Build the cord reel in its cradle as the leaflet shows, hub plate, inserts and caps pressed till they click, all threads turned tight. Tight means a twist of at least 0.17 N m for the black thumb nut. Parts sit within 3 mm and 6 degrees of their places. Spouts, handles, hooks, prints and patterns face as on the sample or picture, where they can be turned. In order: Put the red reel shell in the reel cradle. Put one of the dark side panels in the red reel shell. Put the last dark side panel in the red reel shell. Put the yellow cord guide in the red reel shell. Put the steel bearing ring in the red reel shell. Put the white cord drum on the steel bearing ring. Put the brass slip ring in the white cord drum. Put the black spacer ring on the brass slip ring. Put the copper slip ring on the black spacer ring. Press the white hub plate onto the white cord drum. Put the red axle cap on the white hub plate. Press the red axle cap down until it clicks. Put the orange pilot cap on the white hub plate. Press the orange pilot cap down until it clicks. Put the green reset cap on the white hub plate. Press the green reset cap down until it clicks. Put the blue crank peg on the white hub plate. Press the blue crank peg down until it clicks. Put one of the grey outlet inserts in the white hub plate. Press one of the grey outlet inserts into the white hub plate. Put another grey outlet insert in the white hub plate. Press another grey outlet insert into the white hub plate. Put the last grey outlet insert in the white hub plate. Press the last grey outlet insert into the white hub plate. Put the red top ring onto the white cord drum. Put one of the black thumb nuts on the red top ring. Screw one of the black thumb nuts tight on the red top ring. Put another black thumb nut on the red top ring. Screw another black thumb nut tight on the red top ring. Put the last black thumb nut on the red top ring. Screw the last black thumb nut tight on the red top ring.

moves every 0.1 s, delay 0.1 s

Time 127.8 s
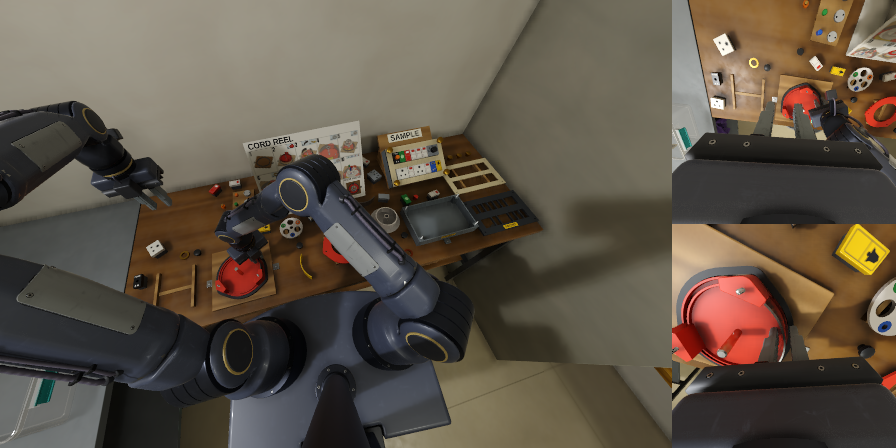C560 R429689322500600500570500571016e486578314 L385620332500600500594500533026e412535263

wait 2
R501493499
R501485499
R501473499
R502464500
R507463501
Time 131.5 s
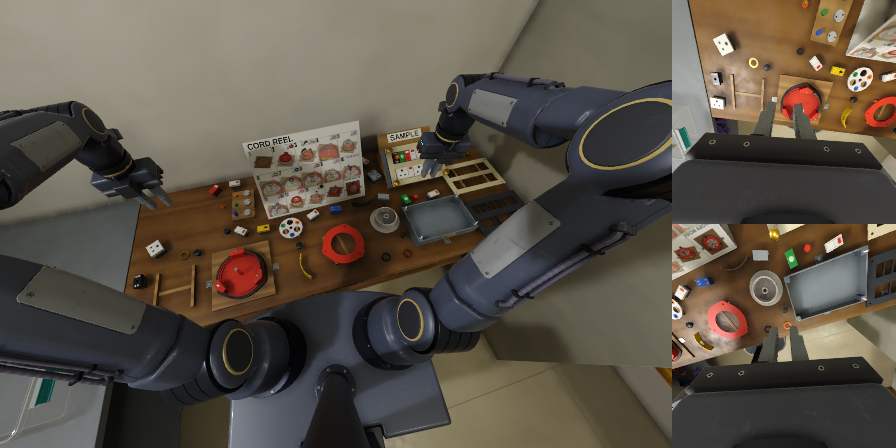C560 R566622362499600500600501503016e570535288 L385620332500600500594500533026e411535263

R517494504500503500500
R508497501
hold
hold
hold
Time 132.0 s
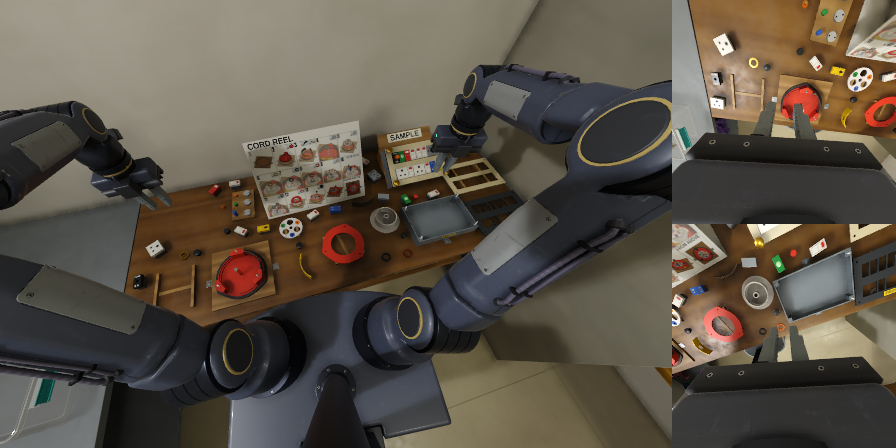C560 R573620363500600500600500499016e571536289 L385620332500600500594500533026e412535263

hold
R499500499
hold
R499499499
hold
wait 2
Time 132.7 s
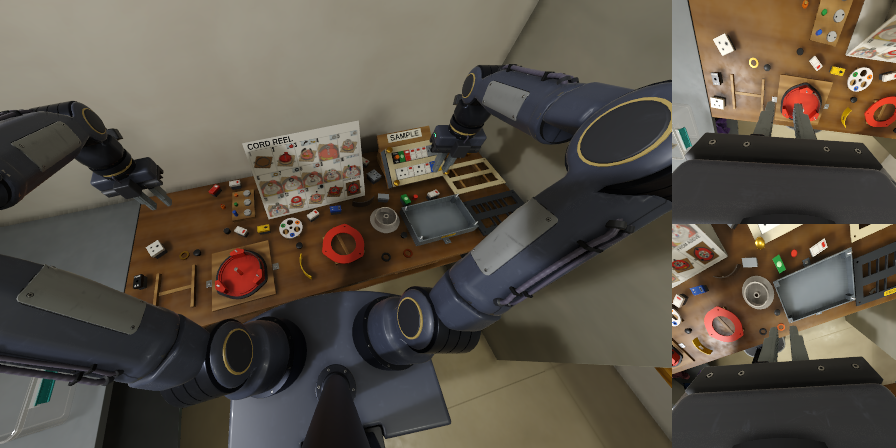C560 R572620363500600500600500499016e571535289 L385620332500600500594500533026e412535263

B500496502
B500485507
B501469514
R505501500500500500500 B501456520
B501447523
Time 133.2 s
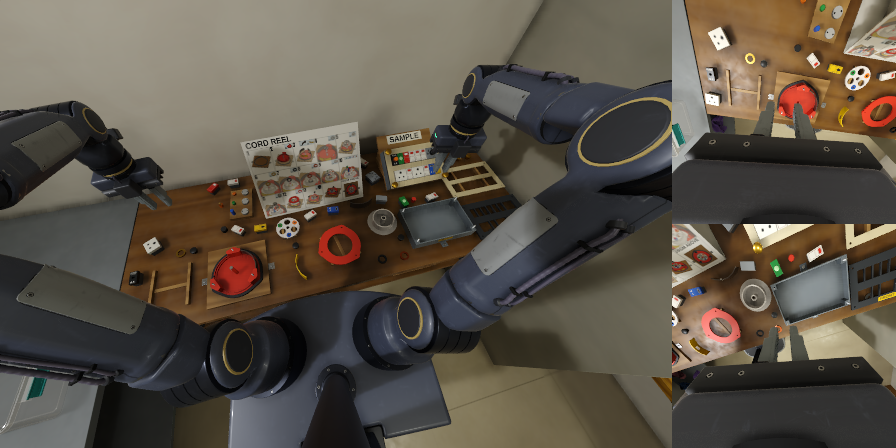C560 R573620364500600500600500499016e571535288 L386621332501600500594499533026e411535264

B501447524
L499500498 B501452522
B501461518
B501476511
hold
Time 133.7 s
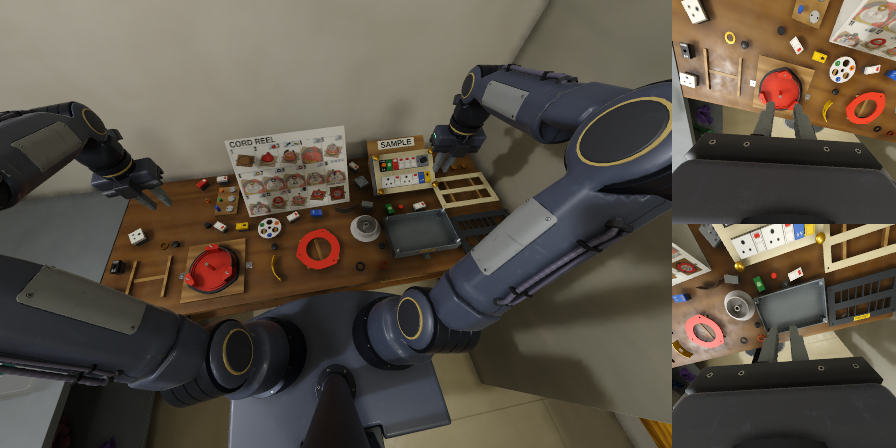C560 R572620363500600500600500499016e569535288 L384620332500600500594500533026e409535263

hold
hold
hold
hold
hold
